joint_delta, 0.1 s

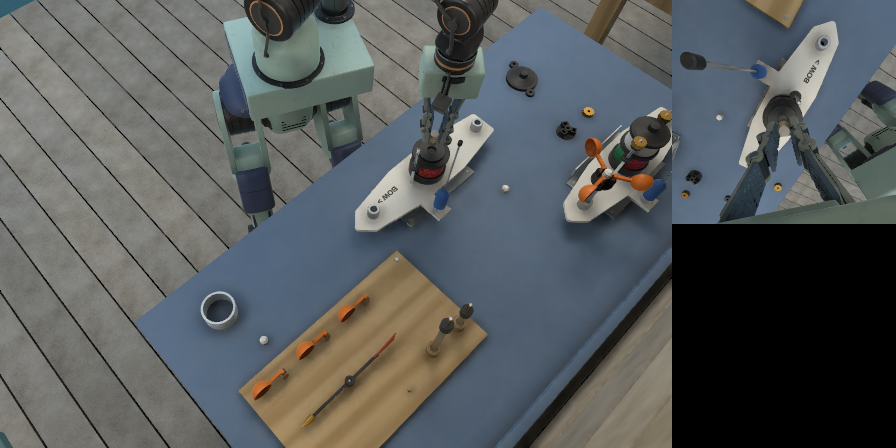R joints -41 3 -4 127 0 50 57, 308 206 180, 1 0 -100, -35 -94 0, 17. Torso joints 379. Base. Camera 852 -168 1004, -45 15 -88, 31 95 0

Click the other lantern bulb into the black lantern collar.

R498518503510501472504483
